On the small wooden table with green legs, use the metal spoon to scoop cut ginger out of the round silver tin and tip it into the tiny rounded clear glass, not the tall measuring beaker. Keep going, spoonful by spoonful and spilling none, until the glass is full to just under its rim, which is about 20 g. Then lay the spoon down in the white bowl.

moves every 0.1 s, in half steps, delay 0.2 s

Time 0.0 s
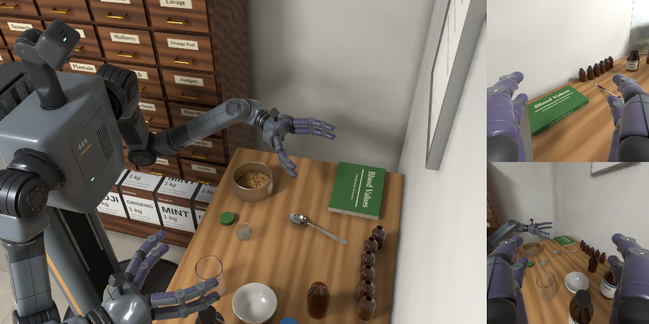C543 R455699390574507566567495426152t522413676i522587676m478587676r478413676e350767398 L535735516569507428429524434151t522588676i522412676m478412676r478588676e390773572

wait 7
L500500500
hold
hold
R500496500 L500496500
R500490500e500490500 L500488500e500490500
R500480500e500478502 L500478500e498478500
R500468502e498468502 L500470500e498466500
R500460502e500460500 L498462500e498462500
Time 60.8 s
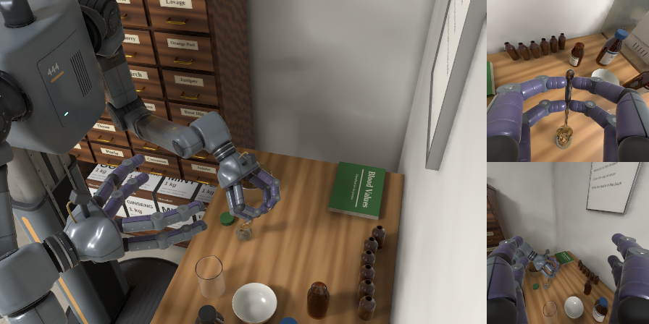C543 R455644390574507567567495426152t522413676i522587676m478587676r478413676e350712398 L498729450553561440431490429006t522514656i522489656m478489656r478511656e390720558

L476490523482500478500
L476492521484500480500
L480494516486500485500
hold
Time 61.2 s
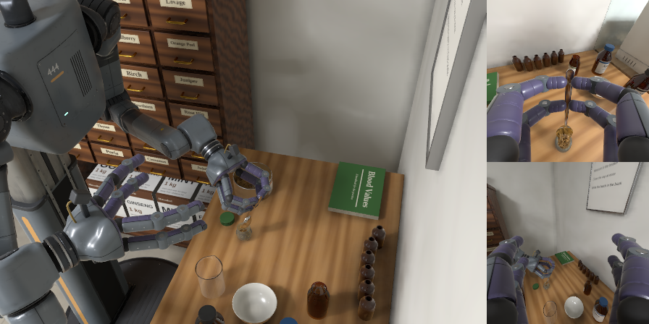C543 R455644390574507567567495426152t522413676i522587676m478587676r478413676e350712398 L493726455561542433429492430006t522514656i522489656m478489656r478511656e376717568

L500500502498500498500
hold
L504502498502500502500
L511504489509500509500
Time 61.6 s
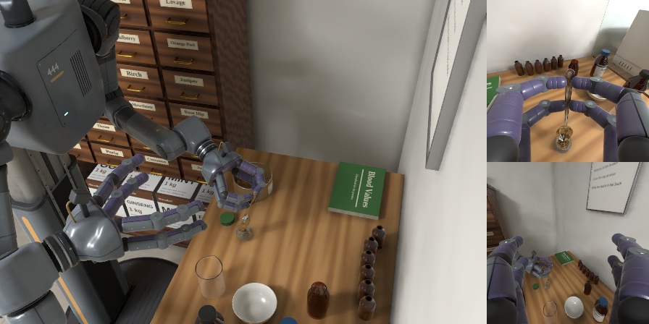C543 R455644390574507566567495426152t522413676i522587676m478587676r478413676e350712398 L491725456563536431428492431006t522514656i522489656m478489656r478511656e370715572

L520506482516500516500e558518476
L530506475521500524500
L533508472523500528500
L531508473525500528500
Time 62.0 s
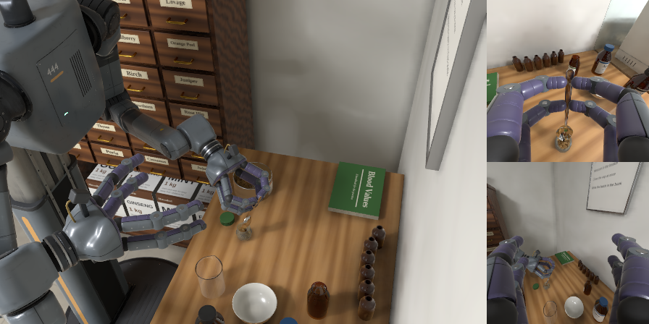C543 R455644390574507566567495426152t522413676i522587676m478587676r478413676e350712398 L494727453559547435429492430006t522514656i522489656m478489656r478511656e376717569

L526510475525500530500
L524510477525500530500
L524508479525500530500m500503498r500494496
L524506479525500528500
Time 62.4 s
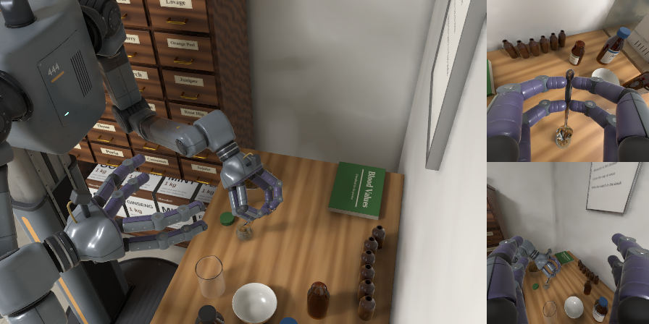C543 R456644390574507566567495426152t522413676i522587676m478587676r478413676e350712398 L501730448547569445431489428006t522514656i522489656m478489656r478511656e394721556

L524508483525502528500
L523512494525508526500
L520514516520516518500
L511512547511526511500e537490524
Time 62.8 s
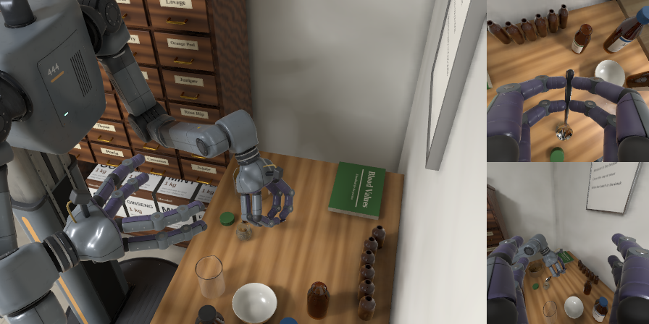C543 R455644390574507566567495426152t522413676i522587676m478587676r478413676e350712398 L505733444530586459433489427006t522514656i522489656m478489656r478511656e411718541

L506508576502534504500
L500500597496536496500
L495494607489532493500
L491484609483526490500
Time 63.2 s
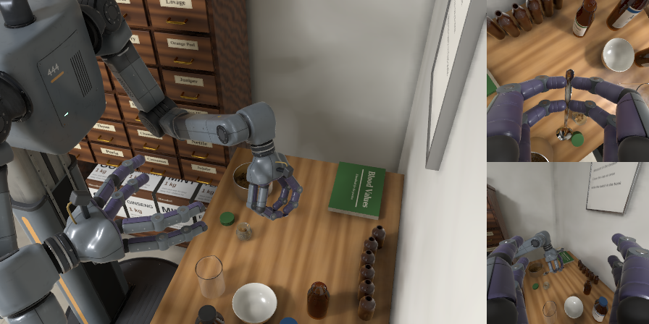C543 R456644390574507566567495426152t522413676i522587676m478587676r478413676e350712398 L507735453518591462421490439006t522514655i522489656m478488656r478511656e420716544

L489480604477520488500
L488478594475514489500
L490480577477510490500
L493488551485506493500
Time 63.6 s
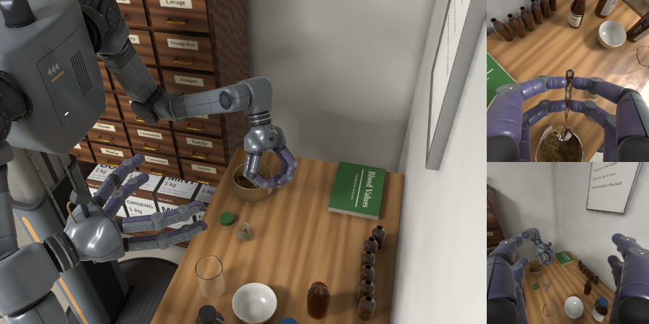C543 R455644390574507567567495426152t522413676i522587676m478587676r478413676e350712398 L505732479516582445409490459006t522514655i522489656m478488656r478511656e410718563

L497494526492504497500
L501498510
hold
hold
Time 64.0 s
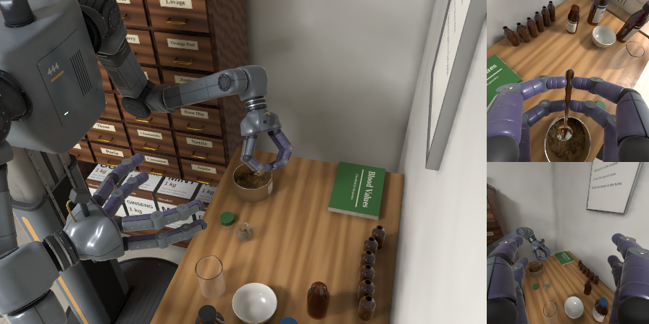C543 R455644390574507567567495426152t522413676i522587676m478587676r478413676e350712398 L504729488517575436407491464006t522514655i522489656m478488656r478511656e400717571

Li500505497m500503499
hold
hold
hold
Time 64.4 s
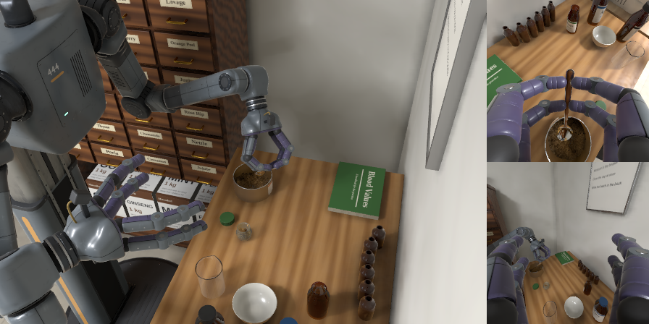C543 R455644390574507567567495426152t522413676i522587676m478587676r478413676e350712398 L504729488517575436407490464006t522514655i522489656m478488656r478511656e400717571

hold
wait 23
Li500506496
hold
hold
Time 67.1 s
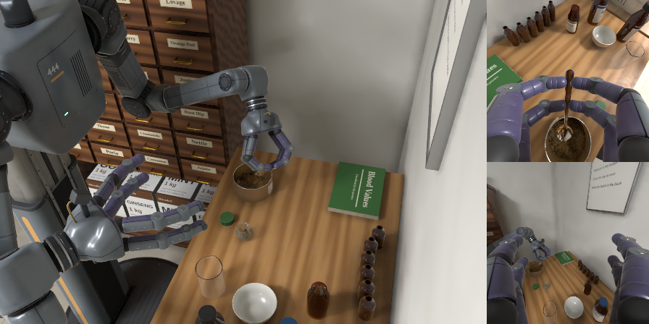C543 R455644390574507567567495426152t522413676i522587676m478587676r478413676e350712398 L504729488517575436407490464006t522514655i522489656m478488656r478511656e400717571

hold
hold
hold
hold
hold
hold
hold
hold
hold
hold
Lr500493495
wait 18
L498502502498498496500i500507495
L498506504493498495500
L495514509489498493500
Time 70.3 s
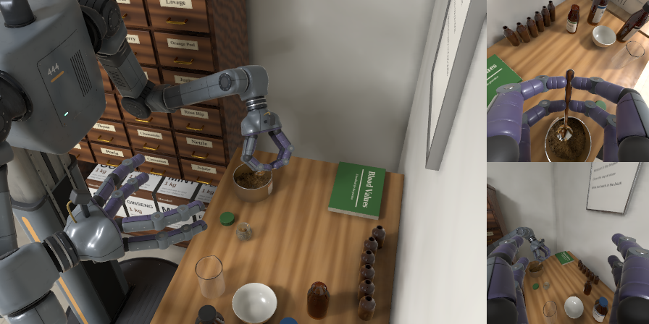C543 R455644390574507566567495426152t522413676i522587676m478587676r478413676e350712398 L504729488517575436407491464006t522514655i522489656m478488656r478511656e400717571

L495520513487496491500
L493526515487494489500
L495528515487496491500
L497528510489498495500
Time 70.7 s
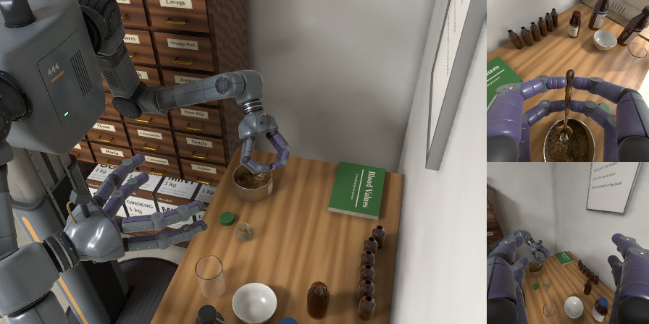C543 R455644390574507567567495426152t522413676i522587676m478587676r478413676e350712398 L503732490523568431408493462006t522514655i522489656m478488656r478511656e392718572

L497526506494498497500
L497526506
L497522508
L497516508506500501500
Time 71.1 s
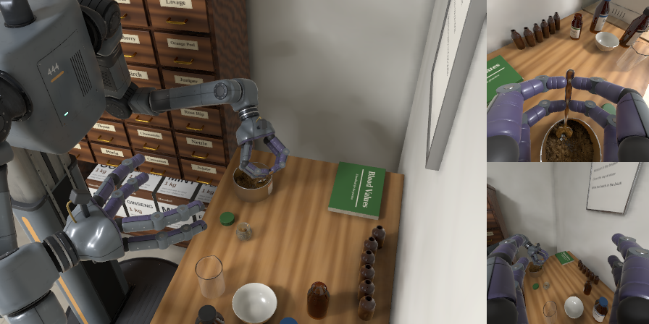C543 R455644390574507566567495426152t522413676i522587676m478587676r478413676e350712398 L503738492527563427408494461006t522514655i522489656m478488656r478511656e384717572

L495512509513500505500
L495512509517500508500
L495514507519500508500
L497516508519500508500
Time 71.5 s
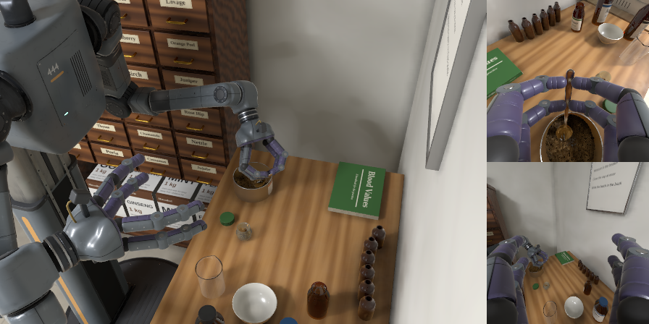C543 R455644390574507566567495426152t522413676i522587676m478587676r478413676e350712398 L502742494526568431408494460006t522514655i522489656m478488656r478511656e383717573

L495516511519500508500
L493516511519500508500
L493514511519500506500
L495514509517500506500
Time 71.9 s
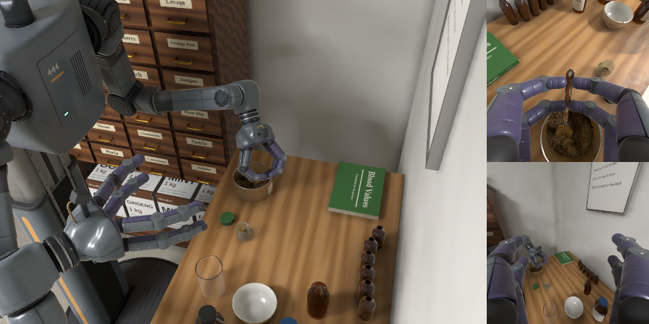C543 R455644390574507566567495426152t522413676i522587676m478587676r478413676e350712398 L500746496521578441409495460006t522514655i522489656m478488656r478511656e388717575

L495510507513502507500
L497492506
L497474506496502500500
L495462511485502495500
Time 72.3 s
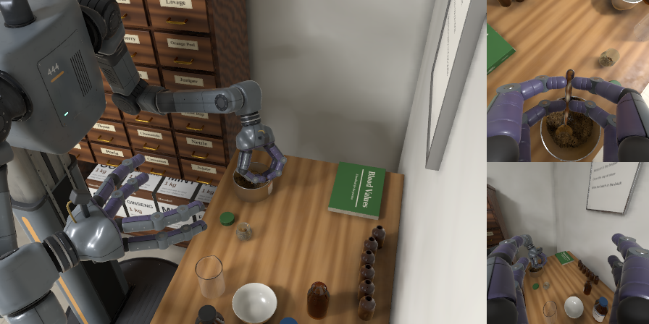C543 R455644390574507566567495426152t522413676i522587676m478587676r478413676e350712398 L499748498517585450409495460006t522514655i522489656m478488656r478511656e392717576

L494458517477500492500
L492460519475500491500
L491464515479500492500
L495472507485500495500
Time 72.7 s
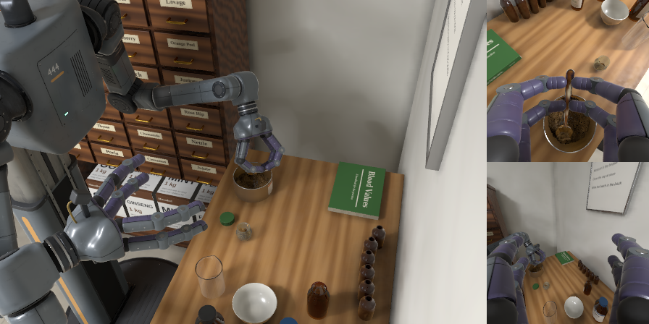C543 R455644390574507567567495426152t522413676i522587676m478587676r478413676e350712398 L498740501520577440408494461006t522514655i522489656m478488656r478511656e388716577

L498480500
L499484494
L499486490502500500500
L501490486508500503500
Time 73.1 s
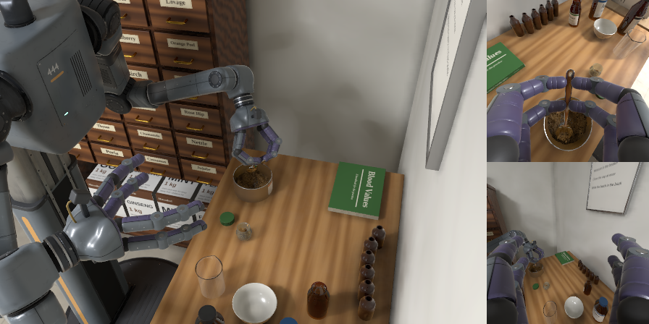C543 R455644390574507566567495426152t522413676i522587676m478587676r478413676e350712398 L497734502523571433408493462006t522514655i522489656m478488656r478511656e382716577

L502494484513500505500
L506500477521500508500
L509506471527500511500
L511508469531500513500
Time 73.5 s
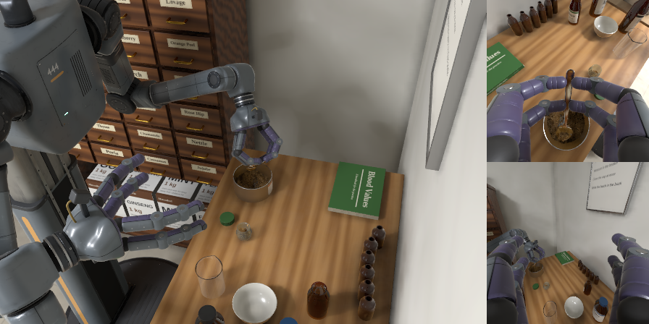C543 R455644390574507566567495426152t522413676i522587676m478587676r478413676e350712398 L497733499521576438408494461006t522514655i522489656m478488656r478511656e387716577

L509512469536500514500
L505514469536500514500
L507516469535498512500
L524524457531492513500
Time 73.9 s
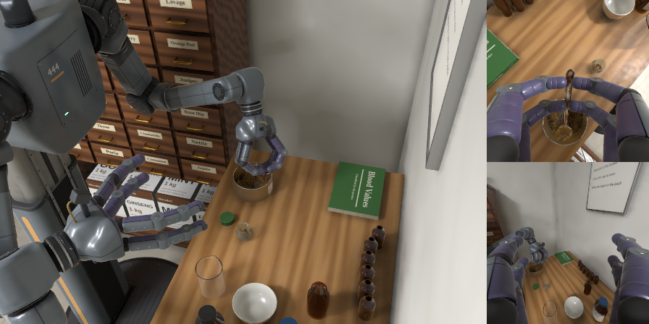C543 R456644390574507566567495426152t522413676i522587676m478587676r478413676e350712398 L499735492512591459409494460006t522514655i522489656m478488656r478511656e404716574

L542530441527486511500
L557530428521480510500
L564526421515474509500
L556524418511472507500
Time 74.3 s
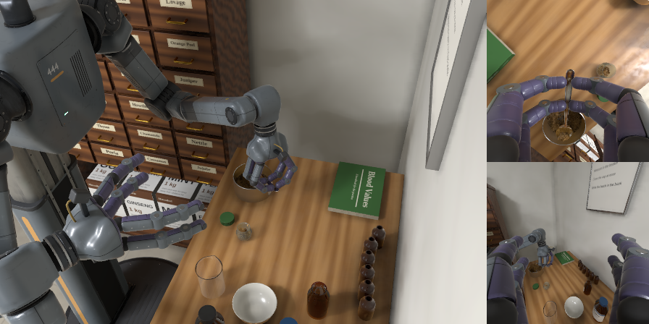C543 R455644390574507566567495426152t522413676i522587676m478587676r478413676e350712398 L505742483505598482413496452006t522514655i522489656m478488656r478511656e422714562

L542522417509474505500
L524516417506478503500
L505510417502478500500
L492508418498480498500
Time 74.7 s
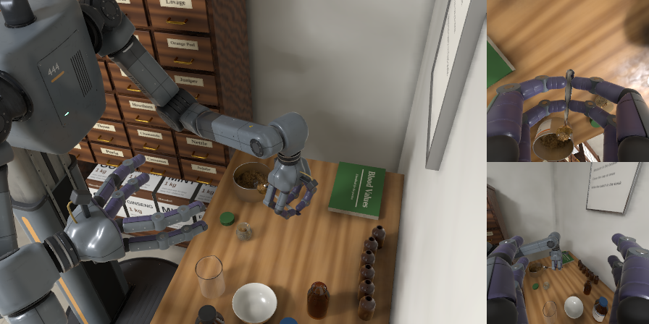C543 R456644390574507566567495426152t522413676i522587676m478587676r478413676e350712398 L517747465501600492424496435006t522514655i522489656m478488656r478511656e435709541

L480506422496484496500
L471500433493488495500e485502471
L466496445493490493500e480508486
L472494463493494495500
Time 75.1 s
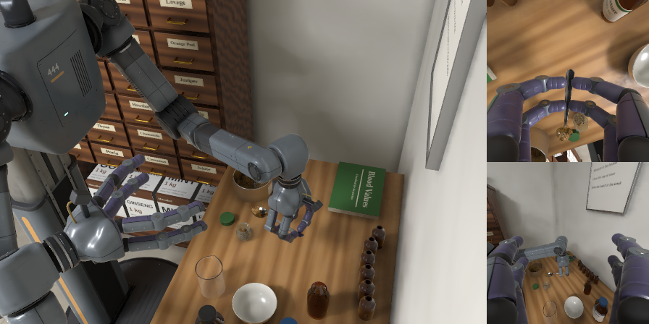C543 R455644390574507566567495426152t522413676i522587676m478587676r478413676e350712398 L515748450503600492433496426006t522514655i522489656m478488656r478511656e437705527

L480496478496498496500
L491498491
hold
hold
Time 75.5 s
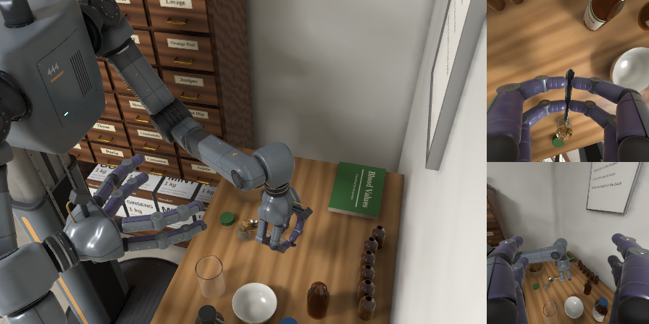C543 R455644390574507566567495426152t522413676i522587676m478587676r478413676e350712398 L509747440507599488437496423006t522514655i522489656m478488656r478511656e433707525

hold
hold
L498498502498500498500
L496496502496500496500
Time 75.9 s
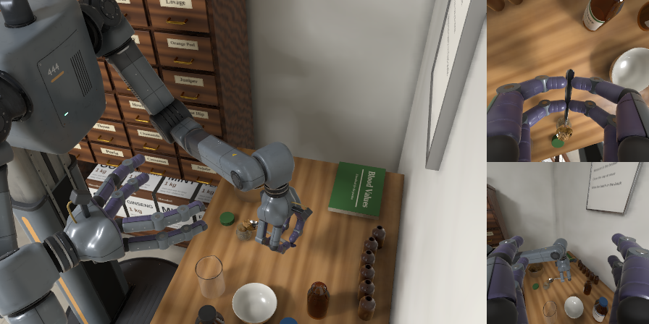C543 R456644390574507566567495426152t522413676i522587676m478587676r478413676e350712398 L509748440507599488437495423006t522514655i522489656m478488656r478511656e433707524

L494492505491500491500
L493488507487500487500
L489484509482500484500
L489480511480500478500
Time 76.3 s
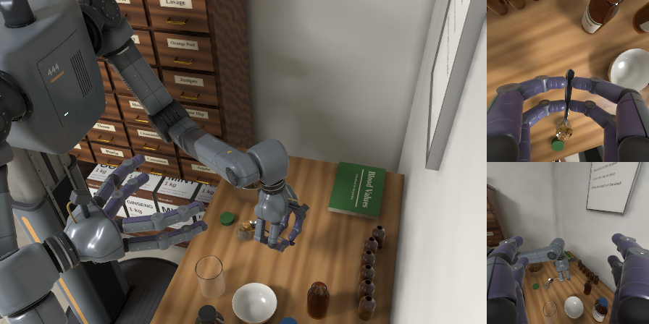C543 R456644390574507567567495426152t522413676i522587676m478587676r478413676e350712398 L509746440512598483437495423006t522514655i522489656m478488656r478511656e431709527

L485478514478500478500
L483478514478500478500
L484476516479500476500
L482474516479500476500
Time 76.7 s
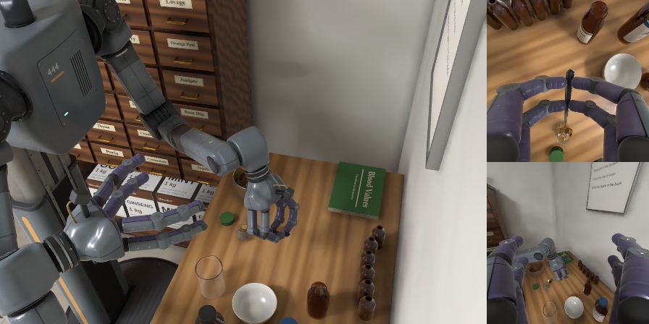C543 R455644390574507567567495426152t522413676i522587676m478587676r478413676e350712398 L506742442527591468436492424006t522514655i522489656m478488656r478511656e421715538

L480474516480500478500
L482476518482500478500e452508559
L482478518482500480500e454504557
L482482516482500482500e451502551
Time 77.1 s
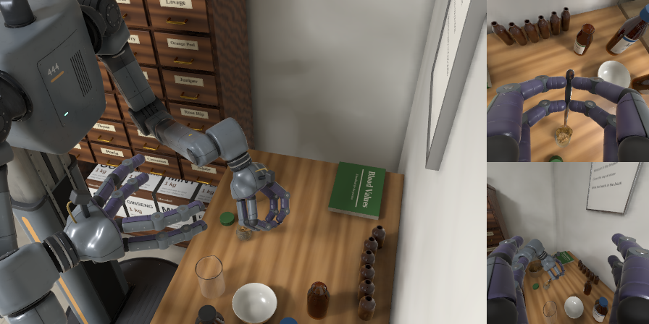C543 R455644390574507567567495426152t522413676i522587676m478587676r478413676e350712398 L503735445542579455434492425006t522514655i522489656m478488656r478511656e410719550

L482484516482500482500e449500548
L482486518484500480500e447498548
L478486518482500480500
L476486521482500478500
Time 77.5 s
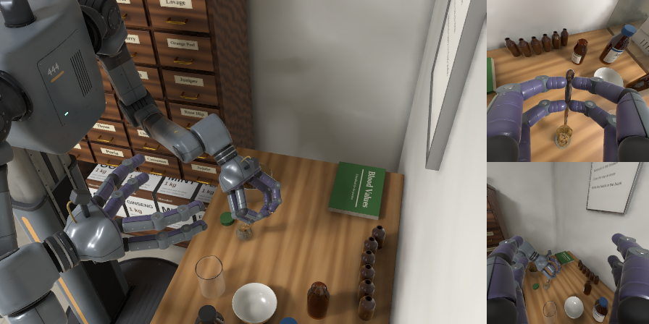C543 R455644390574507567567495426152t522413676i522587676m478587676r478413676e350712398 L499731449553565445433492426006t522514655i522489656m478488656r478511656e399720561

L476486523482500478500
L474490523480500478500
L476492521482500480500
L480496516486500483500
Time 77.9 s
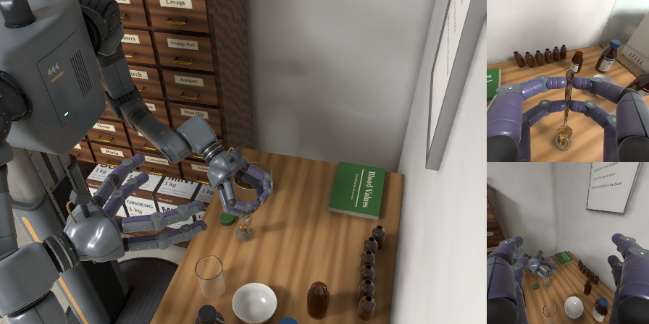C543 R455644390574507567567495426152t522413676i522587676m478587676r478413676e350712398 L494727453562548437432493427006t522514655i522489656m478488656r478511656e385718571

L489498509491500489500
hold
hold
L502502500500500502500
